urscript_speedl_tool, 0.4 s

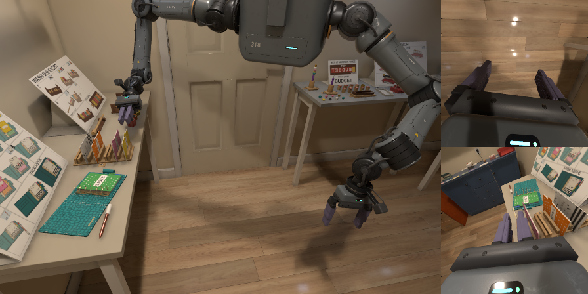R -379 445 858, 4 32 -95, -99 11 0, 16. L 388 615 504, -11 99 -11, -99 -11 0, 94. Base. Camera 1361, 0 55 83, 100 -1 0

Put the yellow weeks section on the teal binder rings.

speedl(in_tool([-0.085, 0.018, 0.000, 0.26, -0.24, -0.38]), a=5) # right
rq_move(212) # right
speedl(in_tool([0.000, 0.000, 0.000, 0.00, 0.00, 0.00]), a=5) # left
rq_move(0) # left
set_base([0.000, 0.000, 0.000])
